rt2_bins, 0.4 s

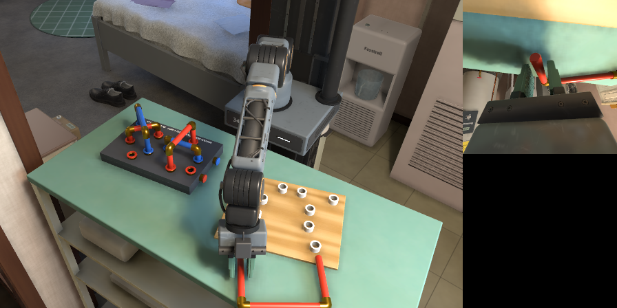R 686 269 886, 28 18 -94, -55 83 0, 27. Base. Camera 1107 490 1623, -64 -39 -66, -54 84 3

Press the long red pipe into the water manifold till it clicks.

0 129 129 125 128 128 128 182 128 128 128
